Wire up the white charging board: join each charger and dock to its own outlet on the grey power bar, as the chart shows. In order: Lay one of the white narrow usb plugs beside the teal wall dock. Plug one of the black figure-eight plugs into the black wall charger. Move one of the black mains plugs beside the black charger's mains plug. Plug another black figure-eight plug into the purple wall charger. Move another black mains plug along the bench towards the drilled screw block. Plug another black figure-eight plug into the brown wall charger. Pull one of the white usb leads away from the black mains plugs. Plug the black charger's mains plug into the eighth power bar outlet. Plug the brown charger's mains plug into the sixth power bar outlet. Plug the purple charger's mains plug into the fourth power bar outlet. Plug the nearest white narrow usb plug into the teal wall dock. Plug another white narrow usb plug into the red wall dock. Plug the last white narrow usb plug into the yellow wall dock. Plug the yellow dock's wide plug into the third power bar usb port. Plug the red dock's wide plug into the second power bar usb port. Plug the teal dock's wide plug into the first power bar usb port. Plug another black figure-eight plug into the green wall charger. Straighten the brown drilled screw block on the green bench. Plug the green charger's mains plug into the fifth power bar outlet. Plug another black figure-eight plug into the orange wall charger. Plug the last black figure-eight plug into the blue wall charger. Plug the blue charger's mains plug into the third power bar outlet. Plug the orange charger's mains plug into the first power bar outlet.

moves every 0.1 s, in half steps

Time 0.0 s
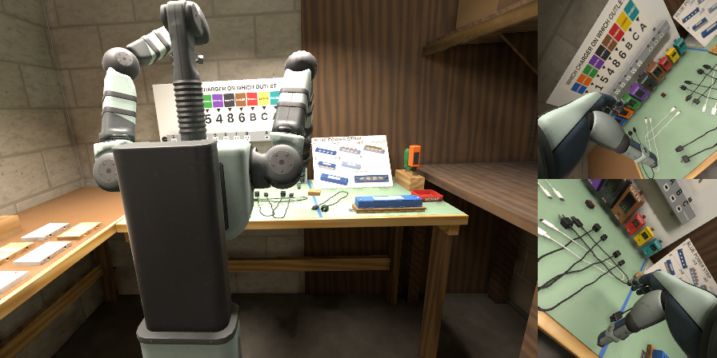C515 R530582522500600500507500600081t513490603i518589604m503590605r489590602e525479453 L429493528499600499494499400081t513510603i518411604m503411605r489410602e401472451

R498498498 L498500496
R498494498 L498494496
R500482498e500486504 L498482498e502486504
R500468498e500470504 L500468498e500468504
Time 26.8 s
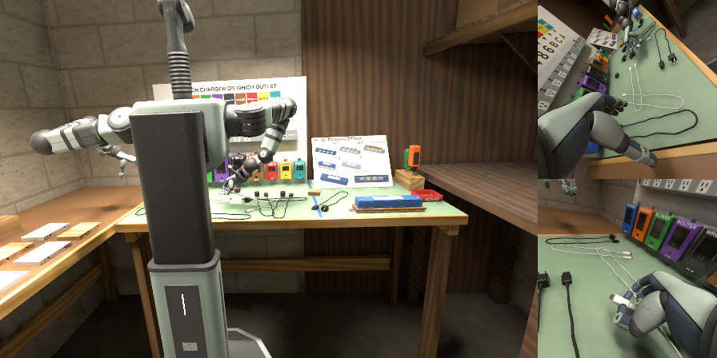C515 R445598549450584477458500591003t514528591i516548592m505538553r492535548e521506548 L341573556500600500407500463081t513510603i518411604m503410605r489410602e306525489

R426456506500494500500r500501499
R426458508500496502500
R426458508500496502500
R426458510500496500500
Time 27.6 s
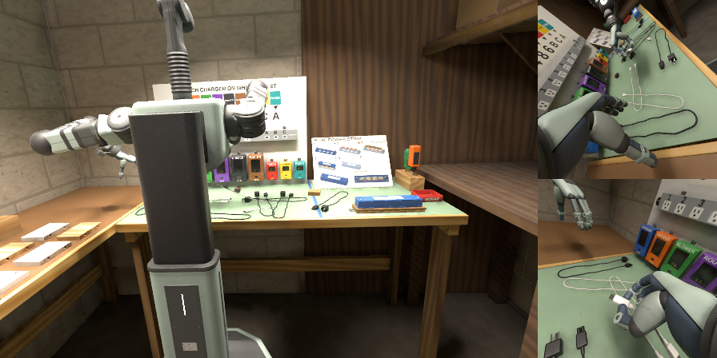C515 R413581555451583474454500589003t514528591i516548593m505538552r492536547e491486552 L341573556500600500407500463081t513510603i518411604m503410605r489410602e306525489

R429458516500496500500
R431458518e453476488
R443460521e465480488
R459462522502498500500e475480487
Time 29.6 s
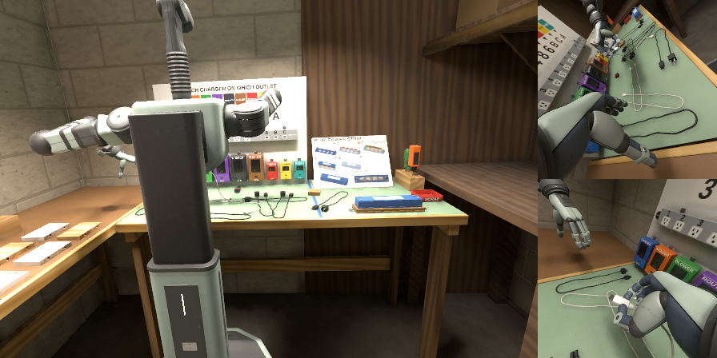C515 R412570561452583473451500587003t514528591i516548593m505538552r492536547e506496552 L341573556500600500407500463081t513510603i518411604m503410605r489410602e306525489

R620494498
R618494498
R618496496500498500500
R616496494
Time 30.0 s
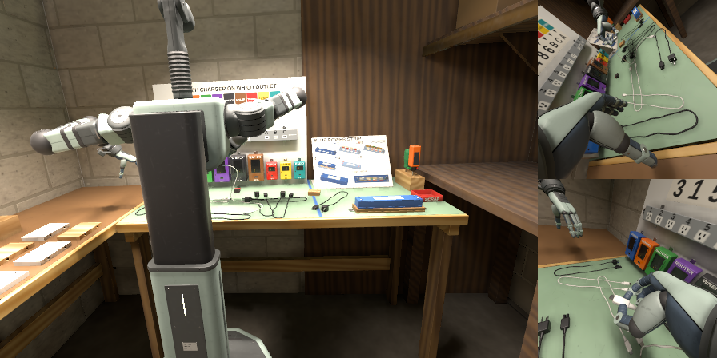C515 R437569560452583472449500586003t514528591i516548593m505538552r492536547e531496540 L341573556500600500407500463081t513510603i518411604m503410605r489410602e306525489

R616498494500498500500
R620500494e589520399
R620500492e575526396
R620502490t505524483e565528393
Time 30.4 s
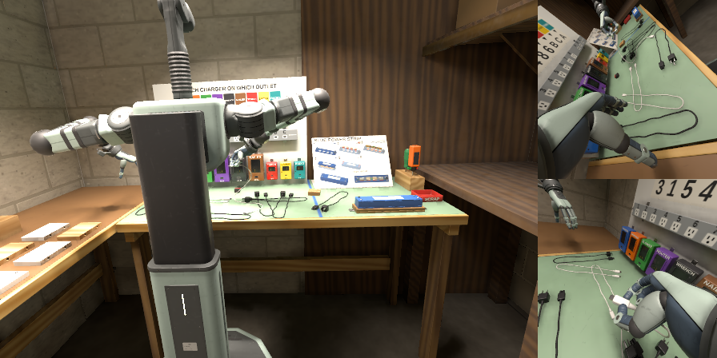C515 R461569559452583472449500586003t514528591i516548593m505538552r492536547e549500519 L341573556500600500407500463081t513510603i518411604m503410605r489410602e306525489

R618502490500502498500e553532393
R618506490
R617508486500504498500
R617510484
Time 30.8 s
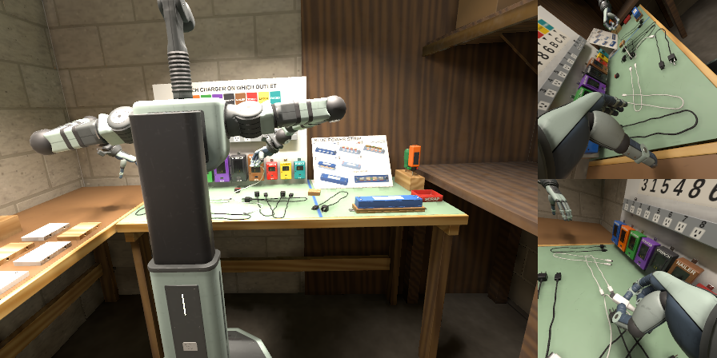C515 R485571556452583473451500587003t516527591i516548592m505538552r492536547e559508496 L341573556500600500407500463081t513510603i518411604m503410605r489410602e306525489

R617512482500506500500
R617516478500508498500
R615518474500510498500
R615520472498510498500
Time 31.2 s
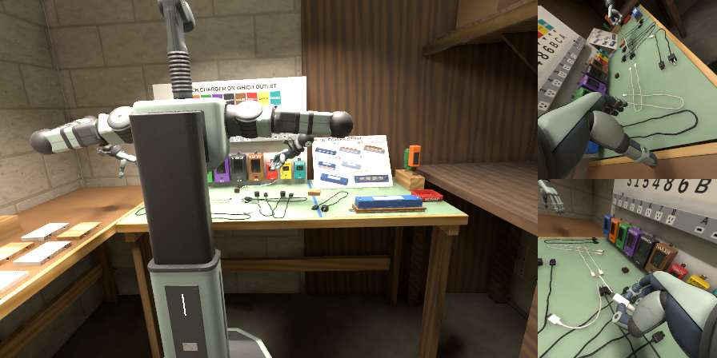C515 R506574553450583476455499589003t516527591i516548592m505538552r492536547e559521479 L341573556500600500407500463081t513510603i518411604m503410605r489410602e306525489

R615522472498512498500
R615522474500514496500
R615522476500514496500
R615520476498514498500
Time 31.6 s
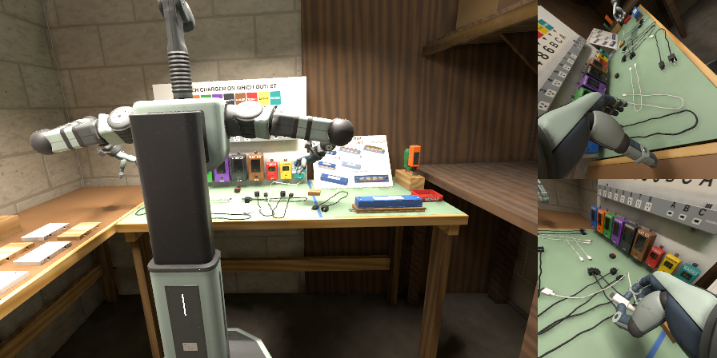C515 R532579547448583481465499594003t516527591i516548592m505538552r492536547e558526470 L341573556500600500407500463081t513510603i518411604m503410605r489410602e306525489

R615518478498514498500
R617516480500516498500
R615514484500516498500
R615514484500518498500
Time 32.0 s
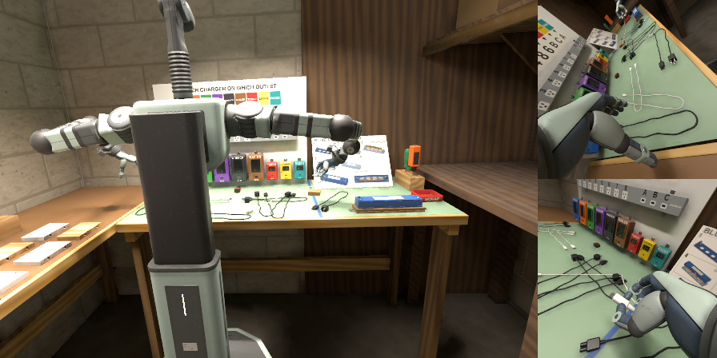C515 R556582543446583487476500597003t516527591i516548592m505538552r492536547e558523472 L341573556500600500407500463081t513510603i518411604m503410605r489410602e306525489

R615512486500518496500
R616512488500520498500
R612510492500520498500
R604510495500520498500
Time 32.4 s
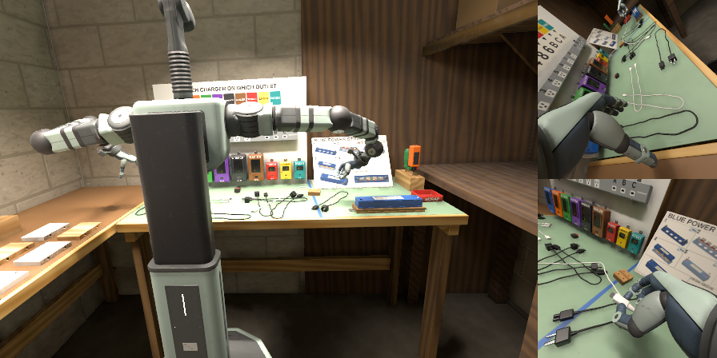C515 R580585542446584495490499599003t516527591i516548592m505538552r492536547e560517484 L341573556500600500407500463081t513510603i518411604m503410605r489410602e306525489

R590508493500518498500
R560504493500512498500
R532502496500508498500
R520502501500508500500
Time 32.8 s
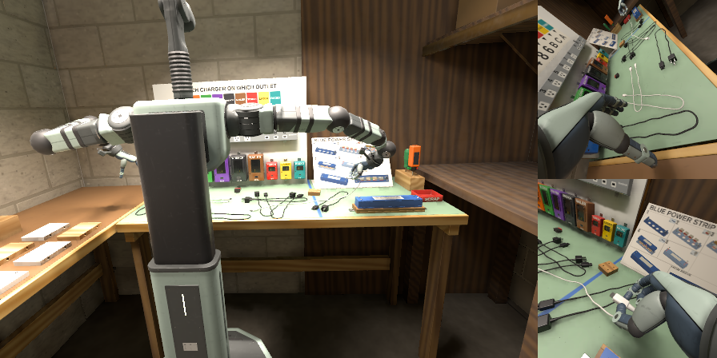C515 R591586541446584499497500600003t516527591i516548592m505538552r492536547e560517490 L341573556500600500407500463081t513510603i518411604m503410605r489410602e306525489

R520502499500508500500
R520500499500508500500
R520500501
R520500501502506500500
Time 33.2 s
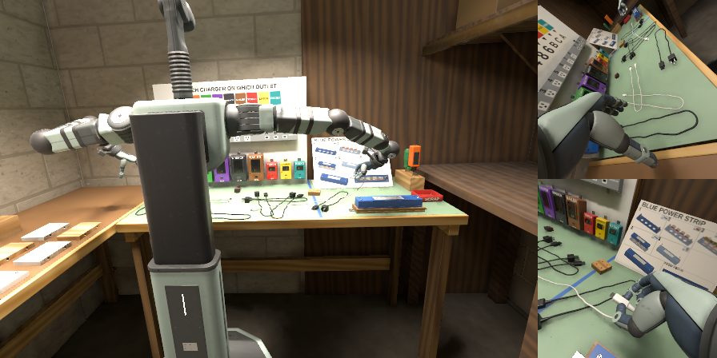C515 R596586542446584501502500600003t516527591i516548592m505538552r492536547e559520490 L341573556500600500407500463081t513510603i518411604m503410605r489410602e306525489

R520504497500506500500t502525482
R520502497500508498500
R520502497500508498500
R512504501500514500500
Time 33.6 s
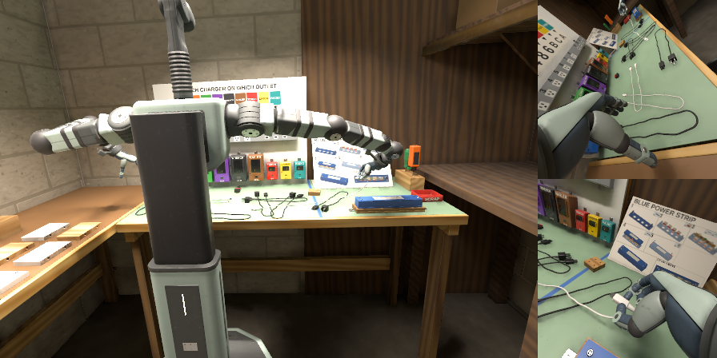C515 R600587542447585504508500600003t516527591i516548592m505538552r492536547e558525494 L341573556500600500407500463081t513510603i518411604m503410605r489410602e306525489

R500510506500524500500
R487510511500530498500
R464504510500530498500
R444500511502526500500
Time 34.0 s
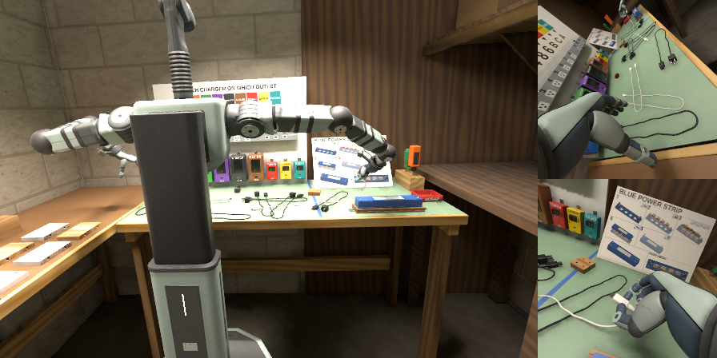C515 R596589544449585514527501596003t516527591i516548592m505538552r492536547e560517483 L342573556500600500407500463081t513510603i518411604m503410605r489410602e306525489

R433500511502526500500
R417506512500528498500
R398508511500530498500
R386508510500532500500
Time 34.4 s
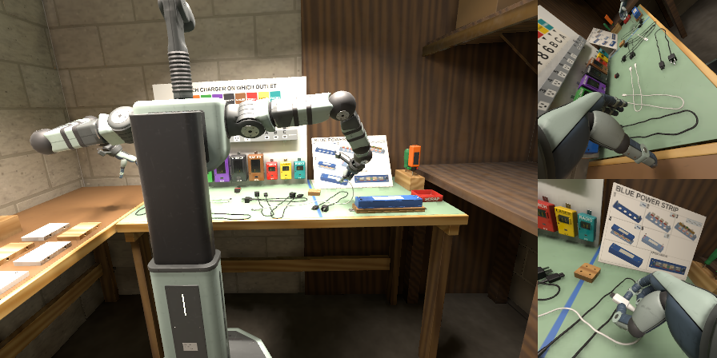C515 R578590548454586524546500589003t516527591i516548592m505538552r492536547e558506471 L341573556500600500407500463081t513510603i518411604m503410605r489410602e306525489

R382508510500536500500
R387510518500538500500
R397510525500538500500
R412510535498540500500
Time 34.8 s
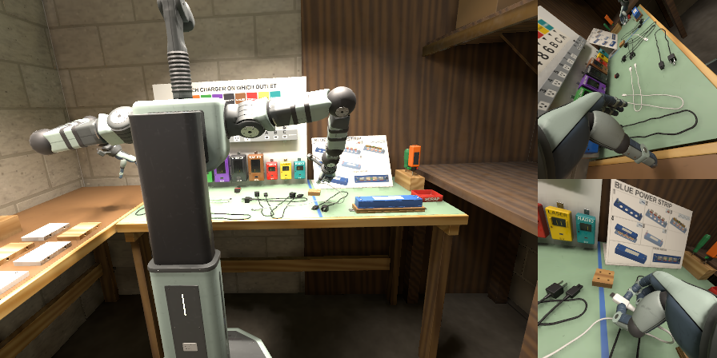C515 R556592552462586535568500573003t516527591i516548592m505538552r492536547e557503466 L341573556500600500407500463081t513510603i518411604m503410605r489410602e306525489

R428510540498540500500
R446510545498540498500
R456512548498542498500
R469510554498542498500
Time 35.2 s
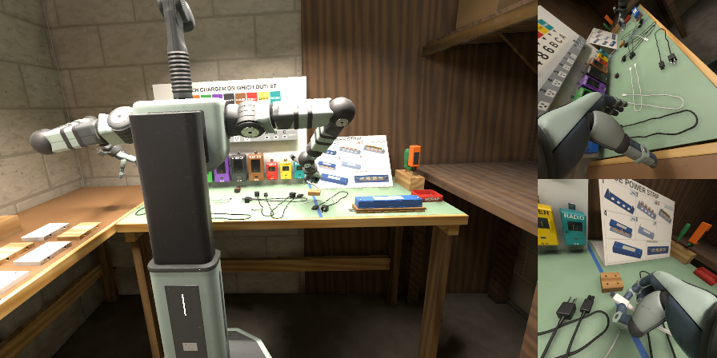C515 R545595562474586543587501550003t516527591i516548592m505538552r492536547e559511474 L341573556500600500407500463081t513510603i518411604m503410605r489410602e306525489

R479510559498540498500
R485512565498540498500
R488512569500540498500e480566617
R490512581500540498500
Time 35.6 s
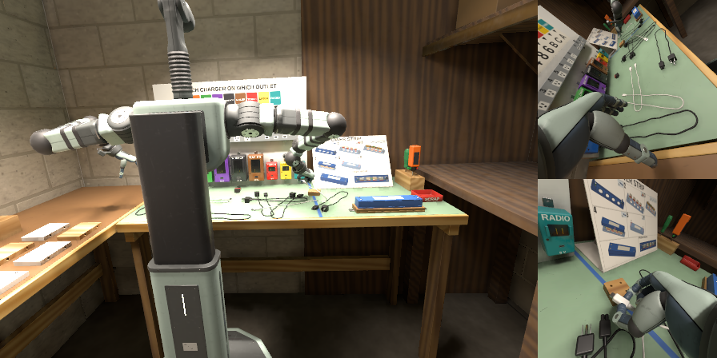C515 R543597577488587548597500524003t516527591i516548592m505538552r492536547e558523495 L341573556500600500407500463081t513510603i518411604m503410605r489410602e306525489

R493516588498540500500
R495516602498538500500
R497518606498530500500t501524481
R502516608498522500500
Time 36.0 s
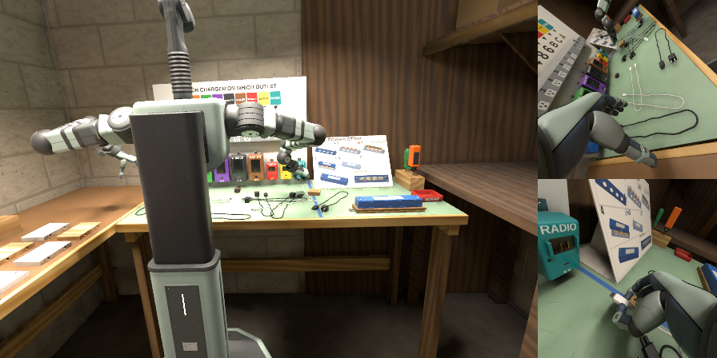C515 R542600596498587549600501502003t516527591i516548592m505538552r492536547e546534521 L341573557500600500407500463081t513510603i518411604m503410605r489410602e306525489

R505512604498516500500e430518582
R507508588
R505506568500504500500
R506502540
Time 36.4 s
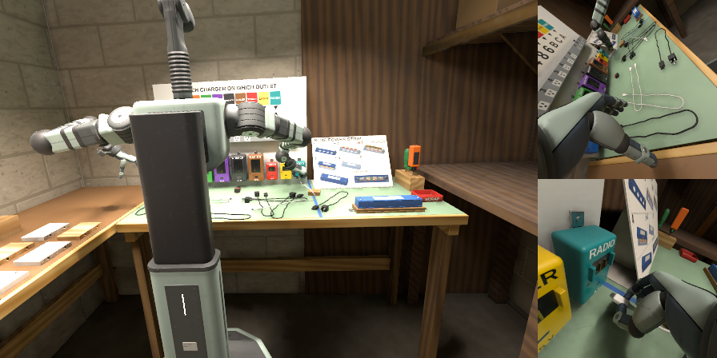C515 R543602616502588548600501494003t516527591i515548592m505538552r492536547e534535535 L341573556500600500407500463081t513510603i518411604m503410605r489410602e306525489

hold
hold
hold
hold
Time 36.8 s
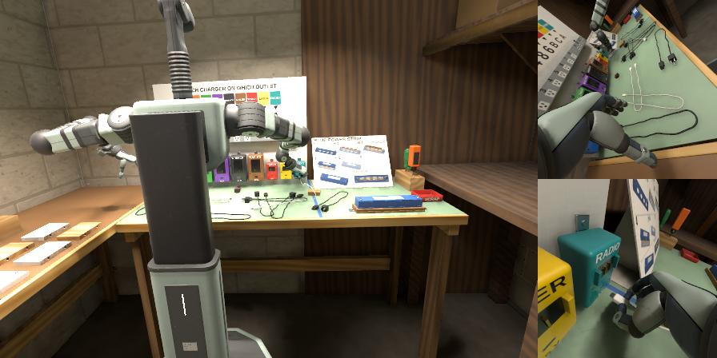C515 R543602617502588548600501494003t516527591i515548592m505538552r492536547e533535536 L341573556500600500407500463081t513510603i518411604m503410605r489410602e306525489

hold
hold
hold
hold
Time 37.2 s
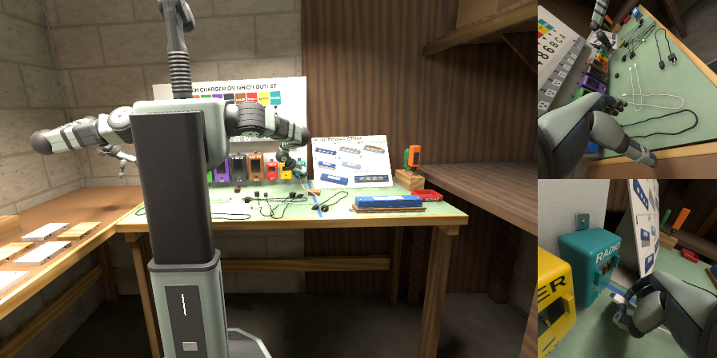C515 R543602617502588548600501494003t516527591i515548592m505538552r492536547e533535536 L341573556500600500407500463081t513510603i518411604m503410605r489410602e306525489

hold
hold
hold
hold
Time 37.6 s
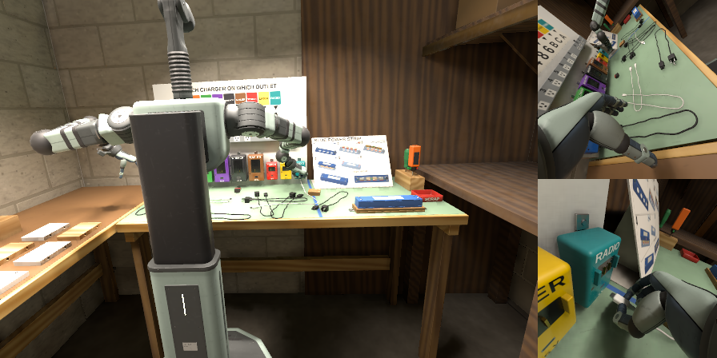C515 R543602617502588548600501494003t516527591i515548592m505538552r492536547e533535536 L341573556500600500407500463081t513510603i518411604m503410605r489410602e306525489

R502496506500498496500
R503492512500494492500
R503488516499492490500
R503490516500492492500
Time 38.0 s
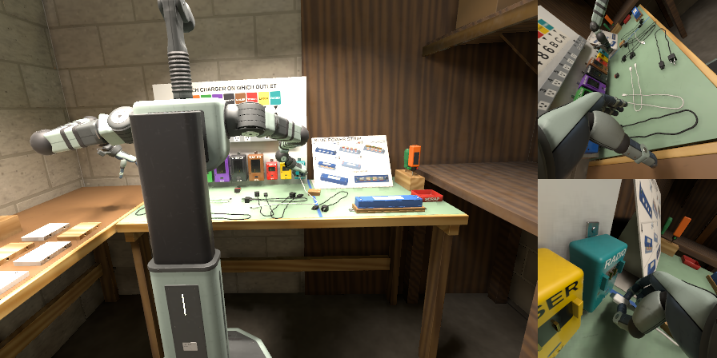C515 R544601620505588548600495499003t516527591i515548592m505538552r492536547e532535537 L341573556500600500407500463081t513510603i518411604m503410605r489410602e306525489

R503494514
R503498510
R502500506
R504502502
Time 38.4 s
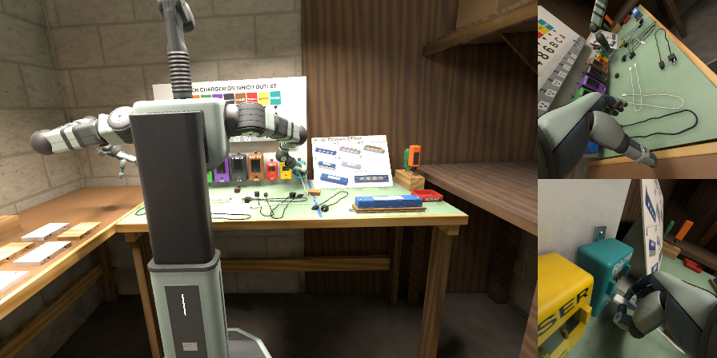C515 R544601622505588548600494500003t515527591i515548592m505538552r492536547e531534539 L341573556500600500407500463081t513510603i518411604m503410605r489410602e306525489

R504502500
R504504500
R504506500
hold
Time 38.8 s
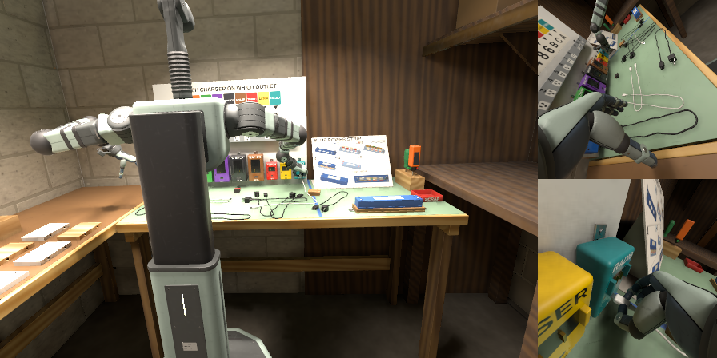C515 R545602622505588548600494500003t514527591i516548592m505538552r492536547e530534539 L341573556500600500407500463081t513510603i518411604m503410605r489410602e306525489

R500498500
R498496502500500498500
R496494504500500492500
R494494506499500488500
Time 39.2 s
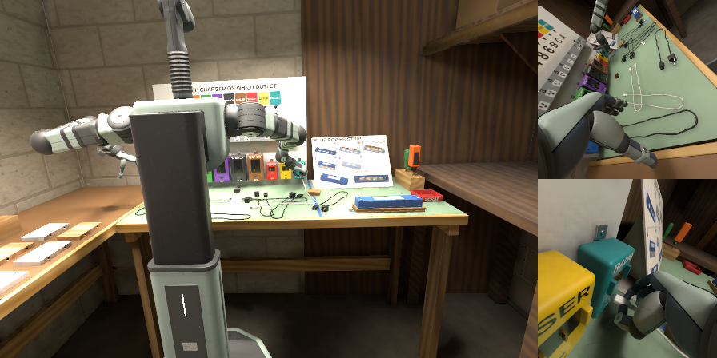C515 R545601622508588547600491500003t514528591i516548593m505538552r492536547e530534539 L341573556500600500407500463081t513510603i518411604m503410605r489410602e306525489

R494494508500500504500
R495496510503500520500
R495496510502500508500
R492496508501500486500
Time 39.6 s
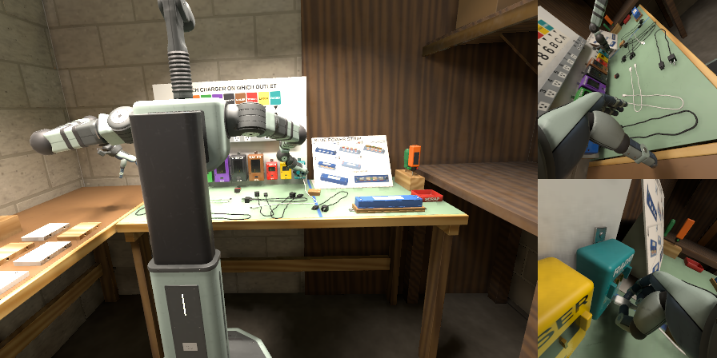C515 R545601622504588548600496499003t512528590i515548593m505538552r492536547e530534539 L341573556500600500407500463081t513510603i518411604m503410605r489410602e306525489

R492496508499498488500
R492496506500498504500
R492496506503500510500
Rt506523484
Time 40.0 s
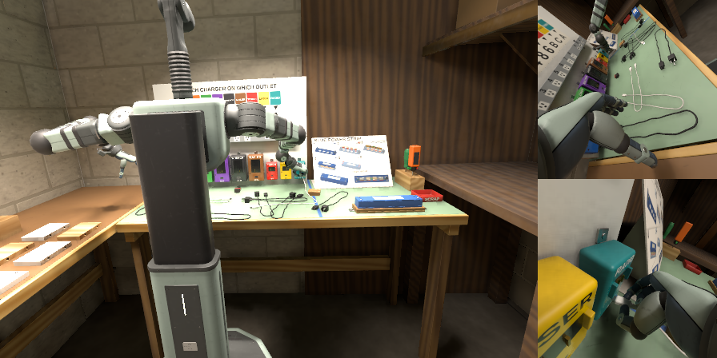C515 R545601623506588548600493499002t511529590i515549593m505538552r492536547e529534540 L341573556500600500407500463081t513510603i518411604m503410605r489410602e306525489

hold
hold
R496498494
R499498484
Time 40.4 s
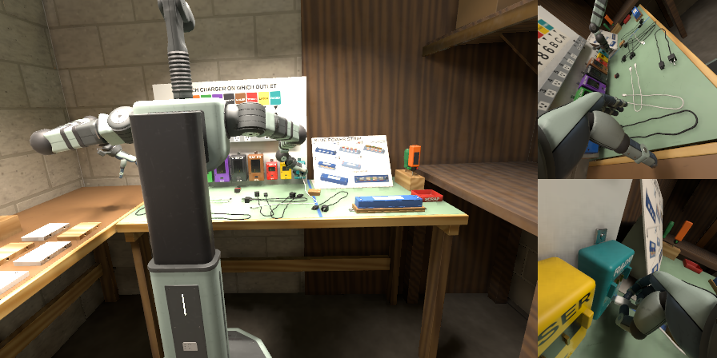C515 R545601622506587548600494499002t512528590i516549593m505538552r492536547e530534539 L341573556500600500407500463081t513510603i518411604m503410605r489410602e306525489

R501500476
R501500476
R501498482
hold
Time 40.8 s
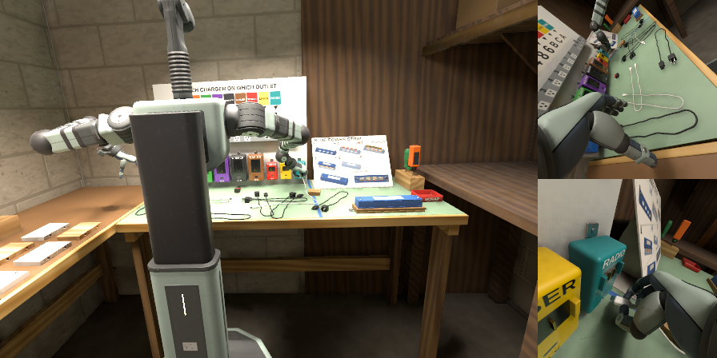C515 R544601619506587548600494500002t512528590i516548593m505538552r492536547e533534537 L341573556500600500407500463081t513510603i518411604m503410605r489410602e306525489

hold
hold
R500498502498514502500
R500498502498528504500e457518528
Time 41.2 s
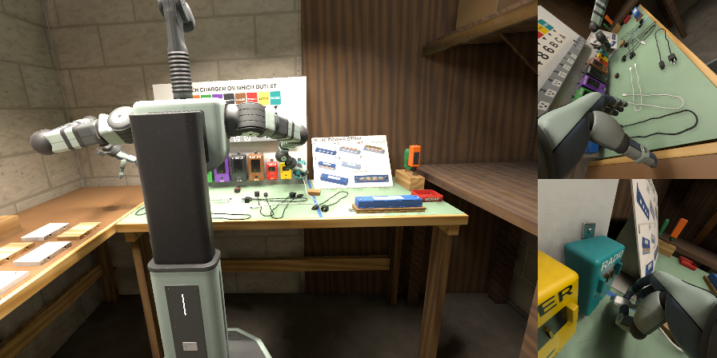C515 R545601619508588547600495493002t512528590i516548593m505538552r492536547e531534538 L341573556500600500407500463081t513510603i518411604m503410605r489410602e306525489

R496498502498534504500
R496500498498532504500
R496498498498520502500
hold
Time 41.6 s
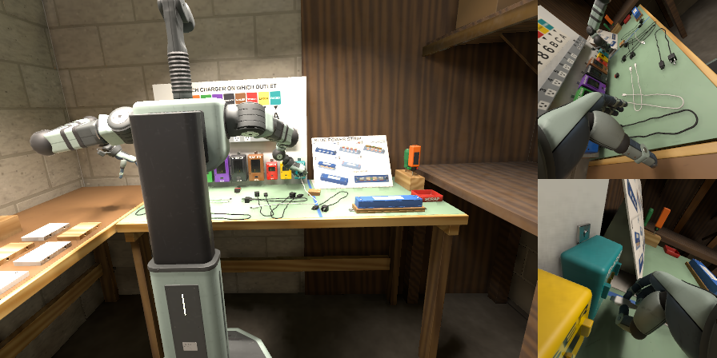C515 R544601619514589544597497476003t512528590i516548593m505538552r492536547e522536544 L341573557500600500407500463081t513510603i518411604m503410605r489410602e306525489

hold
hold
Rt507523484i506477479
hold
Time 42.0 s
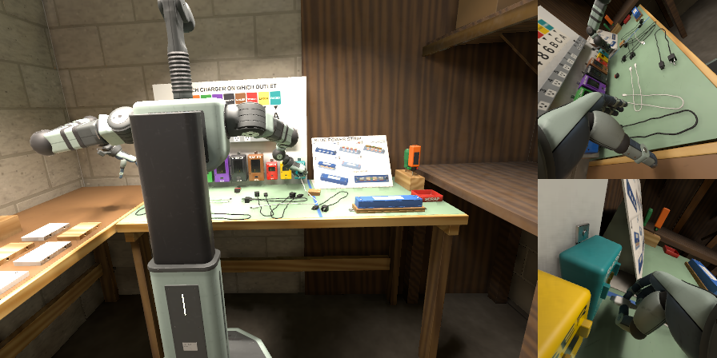C515 R544601619514589544597497475003t512528590i516548593m505538552r492536547e522536544 L341573556500600500407500463081t513510603i518411604m503410605r489410602e306525489

R500498498
hold
hold
R502498496
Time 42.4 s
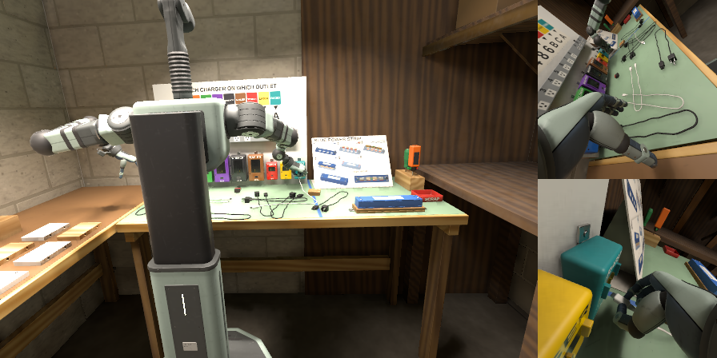C515 R544601619514589544597497476003t516527591i515548592m505538552r492536547e521536544 L341573556500600500407500463081t513510603i518411604m503410605r489410602e306525489

Ri506478481
hold
R502498498500492500500
R502498500500482502500
R502500502500476502500
